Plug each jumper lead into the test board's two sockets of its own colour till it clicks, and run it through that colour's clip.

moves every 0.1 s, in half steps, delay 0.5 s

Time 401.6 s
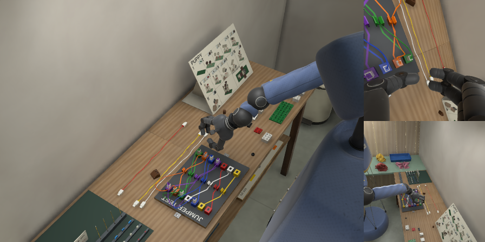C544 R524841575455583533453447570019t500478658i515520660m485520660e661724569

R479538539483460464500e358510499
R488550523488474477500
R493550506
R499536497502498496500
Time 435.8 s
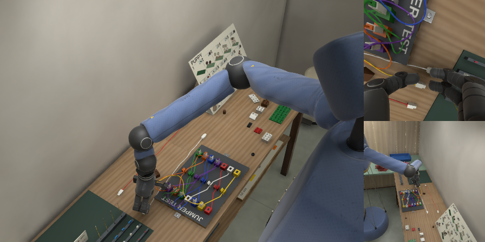C544 R461857498494600502486501401020t500478658i515520660m485520660e551735552

R485494515500410500500e478464495
R485496513500414500500e480462496
R488496512500422500500e479468493
R491496509500438500500e484480493
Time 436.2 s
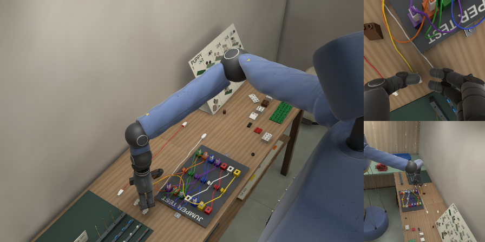C544 R457857502496600499551502414018t500479658i515520660m485520660e547726551

R493496506499458502500e487488494
R497498501499478502500
hold
hold
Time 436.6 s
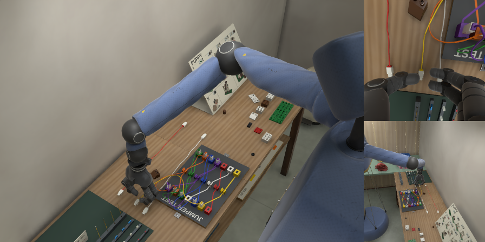C544 R454856505497600497592502461019t500479658i515520660m485520660e542718550

hold
R499516497
R500534500
R501534503
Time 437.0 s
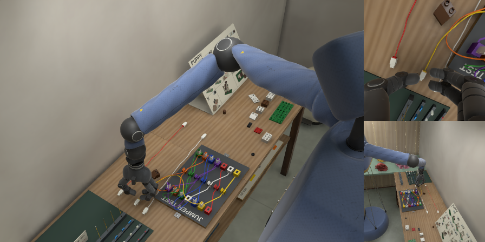C544 R453856506497600496598502480019t500479658i515520660m485520660e541716550

R499524502
R501520498
R501518498
R501508498
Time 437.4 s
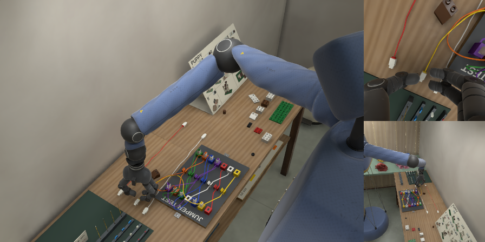C544 R453860506497600496598502480019t500479658i515520660m485520660e541718549

hold
R499504497500500500500
Ri500501502
hold
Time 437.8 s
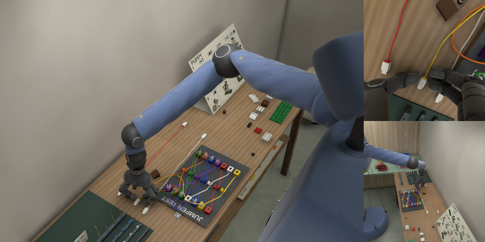C544 R453865507497600496598502480019t500479658i515520659m485520660e540721548

R499506497i500501503
Rt500504500i500498502m500496500
R501508498i500497502
Rt500504500m500495500
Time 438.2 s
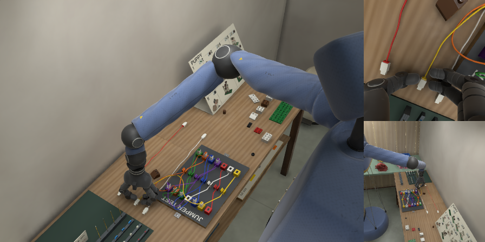C544 R453865507498600496598501480019t500479658i515520659m485520660e540722548

Rt500503501i500497502m500496501
Rt500503501i500497502m500496501
Ri500497502
Rt500497500i500497501m500501500
Rt500497500i500496501
Rt500501499i500500501m500498499
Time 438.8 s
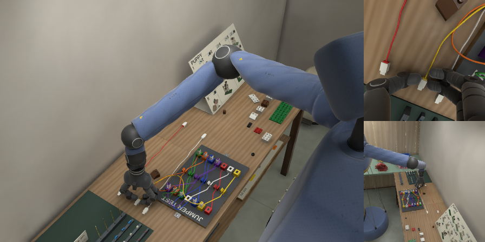C544 R453865507498600496598501480011t500483658i515518658m485516659e540722547

Rt500505499i500499500m500496499
R499504497t500507497i500498499m500494498
R499494497
R501480498i500498500
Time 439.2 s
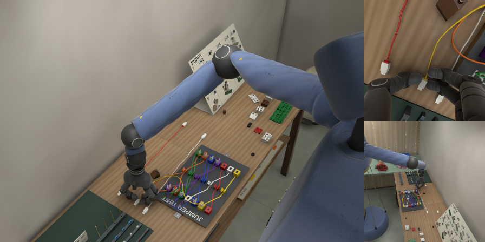C544 R453865507498600496598502480009t500483658i515515659m485514660e540722548

R501462498i500498500
R501450498
R502466496
R502488496
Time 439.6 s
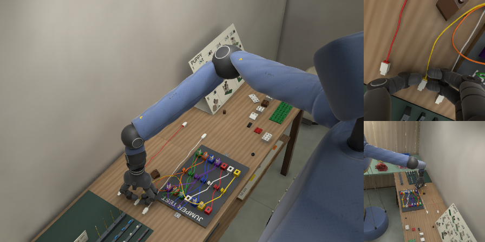C544 R453865507497600496598502480007t500484658i515514658m485514659e540722548

R499498497
hold
hold
hold
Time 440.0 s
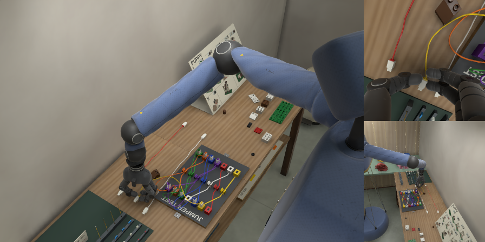C544 R453858507497600496598502480006t500485658i515512658m485514660e541717550

R509468504
R521436512502504501500e523460523
R537406525507514505500e548440541
R551388533511526509500e571432553
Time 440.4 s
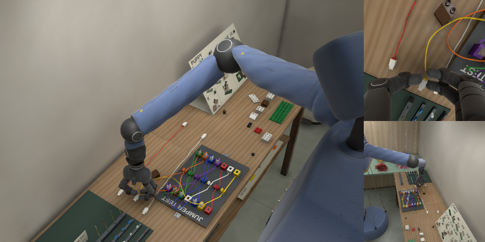C544 R453858507497600496598502480006t500485658i515512658m485515660e541717550

R557374540511538516500e590428559
R559370539509544519500
R554362537501550522500
R547356532492554527500
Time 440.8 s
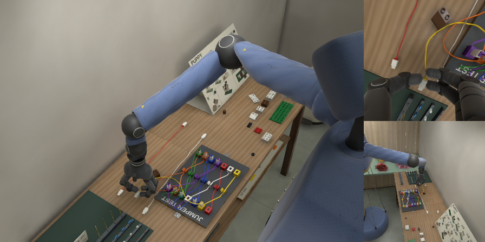C544 R456849509496600497597503477006t500485658i515512658m485515660e547709555

R539356526483556529500e637456545
R532356521474556530500e647462539
R528354510465558530500e645470529
R529358493457564527500
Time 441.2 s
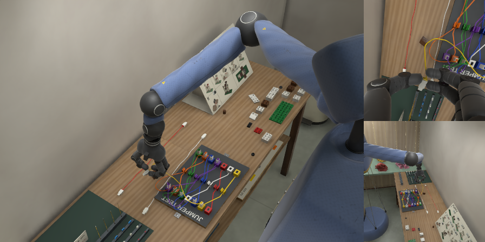C544 R468822518483598507586518452006t500485658i515512658m485515660e569694568

R521386461456566515500e578500511
R513430427457564503500
R504462403461560494500
R501482389464558486500
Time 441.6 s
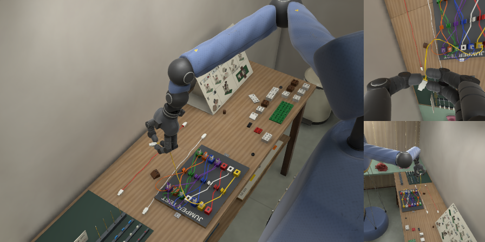C544 R476791524464593504553524419006t500485658i515512658m485515660e599685576

R500492382469556482500e412486485
R503502379470554478500e400486478
R502502381472556479500e397490472
R502500381473556477500e395494466
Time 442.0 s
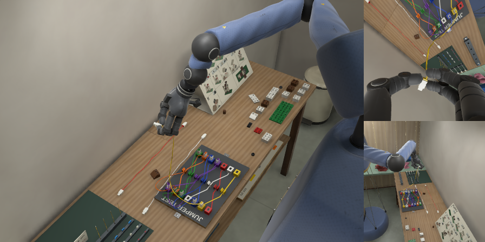C544 R480770514455589496506498400006t500485658i515512658m485515660e605683577

R501500378476556476500e389496460
R500502376477558477500e390500456
R500504376478560475500e393502450
R501510378481562474500e394488442
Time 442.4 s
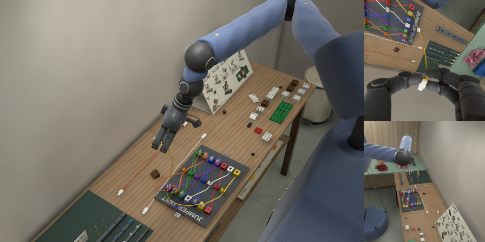C544 R481770489465593491464478409006t500485658i515512658m485515660e583680572

R502516381482564472500e398492435
R510544404488560473500e413492440
R520592445495552472500e432480446
R526626492502542475500e455506467
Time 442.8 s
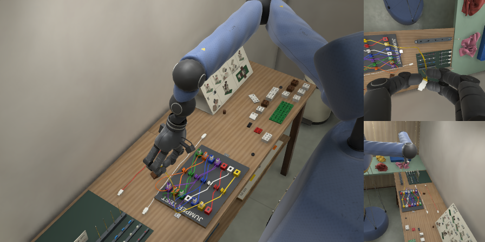C544 R482771464476596488426474438006t500485658i515512658m485515660e557678561

R527638523507532479500e472558485
R529640539508524482500e486590498
R531638544512522483500e489592500
R536626551513522486500e498580504
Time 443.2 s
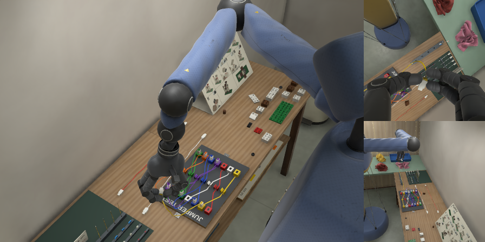C544 R483779441490598486403487480006t500485658i515512658m485515660e536674547

R546608560514520489500
R555584574514516493500e535544529
R566564584513514495500e549532537
R569544592512514497500e561516545
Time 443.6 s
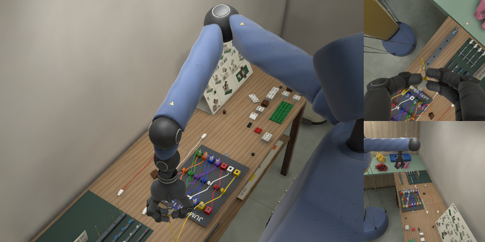C544 R489809447504600491400504503006t500485658i515512658m485515660e531689544

R570536594512512499500e570510549
R570530594512512499500e575506548
R570530594512512497500e574504546
R567532591512510497500e567508536
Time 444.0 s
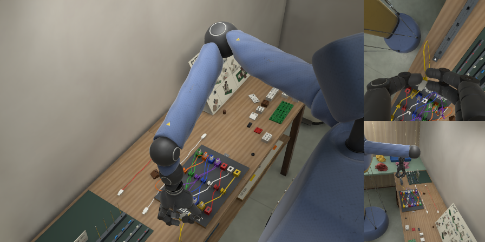C544 R500831462511599499402511517006t500485658i515512658m485515660e537700549

R562536582512510499500e561512529
R550544566514508498500e549538522
R536556547515506496500
R528556536513504495500
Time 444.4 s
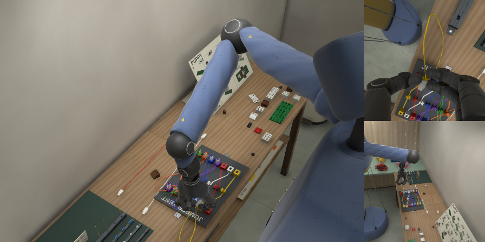C544 R515839483513599506405511528006t500485658i515512658m485515660e553702559

R526542536511504496500
R531518540508502497500t500506498i500499500m500493498
R536488542
R539474546e553472523
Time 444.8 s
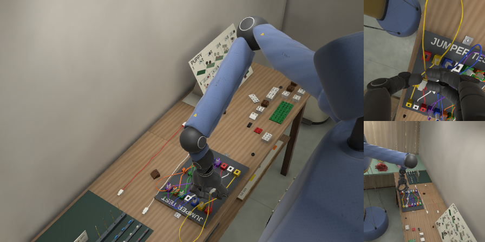C544 R527849500516598514407510535006t500485658i515512658m485515660e563708564

R542482549t500507497i500498500m500492497
R542492549
R537498545
R527498534503500499500
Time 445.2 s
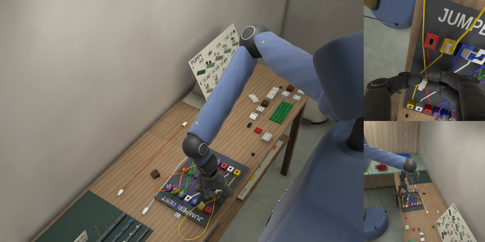C544 R534856509519596520408510538005t500485658i515511658m485515660e568711566

R511498514t500506497
Rt500505497i500501500m500492497
Rt500504497m500493497
Rt500504498i500501501
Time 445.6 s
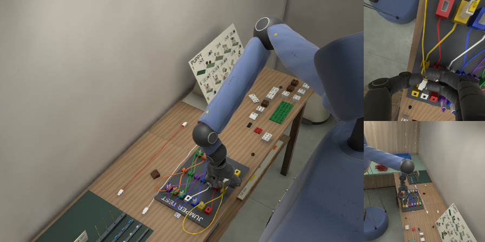C544 R543853520519596520408510538004t500486659i515510658m485515661e582707571

Rt500503498m500494498
R500482500
R496456505500502500500i500501500e509468504
R480452520500506500500e507462503
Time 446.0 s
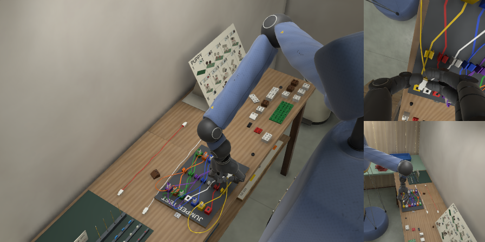C544 R545853523519596521408510538004t500486659i515511658m485515661e583706572

R461476544501508498500t500503498e503474503
R462496542501510498500
R484502512500512500500
R511504481502510501500t500504498i500499500
